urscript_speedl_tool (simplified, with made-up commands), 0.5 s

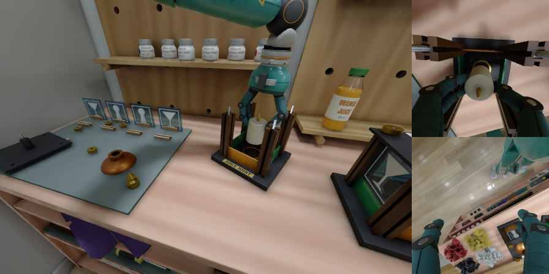R 345 -70 -206, 0 100 0, -71 0 71, 126, tips 0 -75 146, 12 74 147, -12 74 147. L 144 188 373, -2 100 4, 73 4 -68, 40, tips 0 29 145, 12 -29 147, -12 -29 146. Base. Head 45 32. Camera 316, 0 53 85, 100 0 0

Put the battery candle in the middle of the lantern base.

right: speedl(in_tool([0.000, 0.000, 0.000, 0.00, 0.00, 0.00]), a=5)
right: rq_move(0)
right: set_thumb([0.000, 0.000, 0.000])
right: set_index([0.000, 0.000, 0.000])
right: set_middle([0.000, 0.000, 0.000])
left: speedl(in_tool([-0.002, 0.002, 0.065, 0.00, 0.00, 0.00]), a=5)
left: rq_move(203)
left: set_thumb([0.000, 0.000, 0.000])
left: set_index([0.000, 0.000, 0.000])
left: set_middle([0.000, 0.000, 0.000])
set_base([0.000, 0.000, 0.000])
set_head([0.00, 0.00])
